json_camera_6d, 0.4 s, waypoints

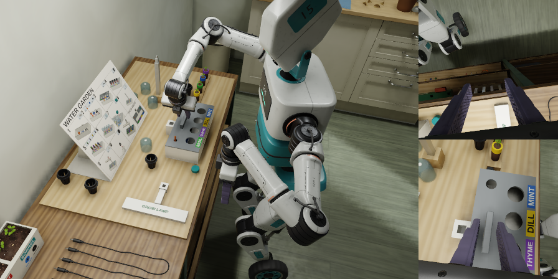R -108 -106 1521, 5 28 96, 97 20 -11, 30. L 59 172 1182, -5 70 71, -22 68 -69, 60. Base. Camera 1148, 6 -70 -71
{"right": {"position": [-0.108, -0.106, 1.521], "rotation": [0.220, -0.941, 0.258, 0.974, 0.197, -0.112], "gripper": 0.030}, "left": {"position": [0.059, 0.172, 1.182], "rotation": [0.973, 0.194, -0.122, -0.224, 0.684, -0.694], "gripper": 0.060}, "base": [0.000, 0.000, 0.000]}

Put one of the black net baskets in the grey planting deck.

{"right": {"position": [-0.108, -0.111, 1.510], "rotation": [0.234, -0.863, 0.447, 0.972, 0.204, -0.115], "gripper": 0.030}, "left": {"position": [0.058, 0.172, 1.183], "rotation": [0.973, 0.194, -0.122, -0.223, 0.683, -0.695], "gripper": 0.060}, "base": [0.000, 0.000, 0.000]}
